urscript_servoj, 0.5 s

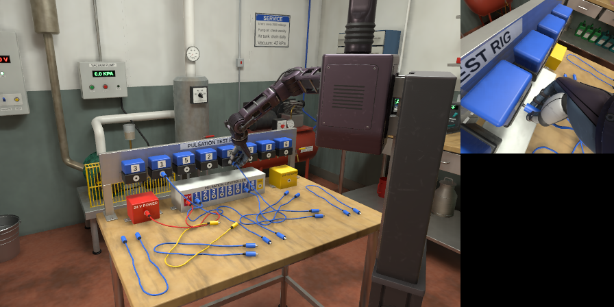R joints 88 41 -126 82 -110 65 2, 546 -298 980, 48 13 -87, -46 -81 -37, 8, tips 13 25 106, 18 47 106, 3 45 106, -11 38 103, -24 40 92. Torso joints 836. Base. Camera -100 861 1414, 48 -83 -28, -87 -50 0
servoj([1.5374, 0.7180, -2.1978, 1.4323, -1.9119, 1.1336, 0.0396])
rq_move(230)
set_thumb([0.013, 0.025, 0.106])
set_index([0.018, 0.047, 0.106])
set_middle([0.003, 0.045, 0.106])
set_ring([-0.011, 0.038, 0.103])
set_little([-0.024, 0.040, 0.092])
set_torso([0.836])
set_base([0.000, 0.000, 0.0000])

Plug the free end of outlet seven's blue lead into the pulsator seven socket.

servoj([1.5352, 0.7156, -2.1961, 1.4207, -1.9086, 1.1310, 0.0323])
rq_move(255)
set_thumb([0.016, 0.059, 0.090])
set_index([0.016, 0.027, 0.098])
set_middle([0.004, 0.035, 0.101])
set_ring([-0.009, 0.035, 0.100])
set_little([-0.023, 0.040, 0.092])
set_base([0.000, 0.000, 0.0003])
